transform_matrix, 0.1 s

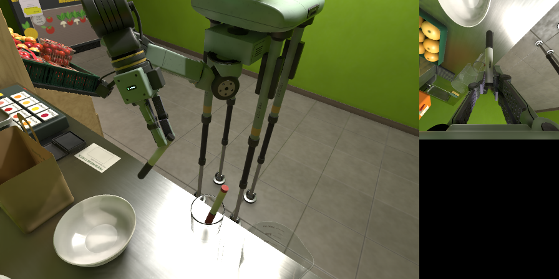R 711 144 235, -1 43 -90, -82 -52 -24, 15. Camera 1001 444 580, -65 -40 -65, -57 82 7
matrix: 0.572 -0.820 -0.010 0.711 -0.739 -0.520 0.428 0.144 -0.357 -0.238 -0.904 0.235; gripper: 0.015

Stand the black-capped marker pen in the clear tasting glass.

matrix: 0.453 -0.891 -0.028 0.718 -0.766 -0.405 0.500 0.174 -0.457 -0.205 -0.865 0.240; gripper: 0.000
